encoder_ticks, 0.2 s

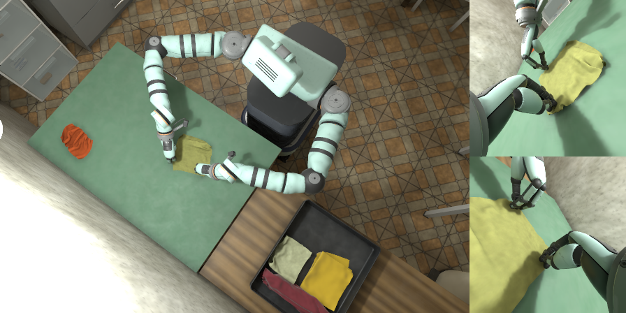R joints 97 80 -66 106 95 -54 34, 657 -197 11, 9 6 -99, 82 57 11, 0, tips 12 46 101, 18 42 104, 3 38 104. L joints 113 44 -76 88 104 -53 19, 635 -64 12, 5 -10 -99, -42 90 -11, 0, tips 12 -45 101, 18 -39 103, 4 -39 104. Torso joints 39. Base. Camera 761 195 1245, -20 -15 -97, -57 82 -1
3152,2960,1301,3251,3134,1432,2432,0,12,46,101,18,42,104,3,38,104,3337,2547,1186,3045,3226,1447,2267,0,12,-45,101,18,-39,103,4,-39,104,39,0,0,2048

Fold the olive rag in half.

3151,2960,1301,3248,3135,1432,2429,0,17,70,85,16,23,93,5,29,98,3336,2546,1185,3044,3226,1447,2266,0,17,-68,86,16,-23,94,4,-29,99,39,0,0,2048
